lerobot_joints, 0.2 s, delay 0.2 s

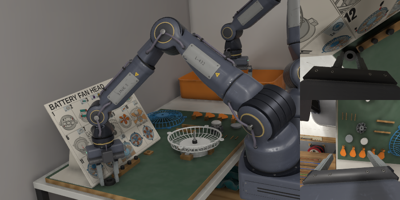R joints -28 7 -43 117 -18 54 73, 351 -321 184, 0 0 -100, 98 20 0, 110. L joints -19 60 -50 83 30 48 111, 542 286 32, 0 0 -100, -62 -79 0, 37. Torso joints 520. Base. Camera -223 1109 590, 55 -79 -27, -83 -54 -11
{"right_j1.pos": -27.7, "right_j2.pos": 7.3, "right_j3.pos": -43.5, "right_j4.pos": 116.8, "right_j5.pos": -17.7, "right_j6.pos": 53.7, "right_j7.pos": 73.4, "right_grip.pos": 100, "left_j1.pos": -19.3, "left_j2.pos": 60.0, "left_j3.pos": -50.3, "left_j4.pos": 83.1, "left_j5.pos": 30.2, "left_j6.pos": 48.4, "left_j7.pos": 111.5, "left_grip.pos": 34, "t1.pos": 519.6, "forward.pos": 0.0, "left.pos": 0.0, "turn_left.pos": 0.0}

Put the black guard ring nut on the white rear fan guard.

{"right_j1.pos": -27.7, "right_j2.pos": 7.2, "right_j3.pos": -43.5, "right_j4.pos": 116.9, "right_j5.pos": -17.8, "right_j6.pos": 53.6, "right_j7.pos": 73.4, "right_grip.pos": 100, "left_j1.pos": -21.0, "left_j2.pos": 58.4, "left_j3.pos": -51.6, "left_j4.pos": 83.3, "left_j5.pos": 29.2, "left_j6.pos": 50.5, "left_j7.pos": 112.6, "left_grip.pos": 31, "t1.pos": 519.7, "forward.pos": 0.0, "left.pos": -0.1, "turn_left.pos": 0.0}
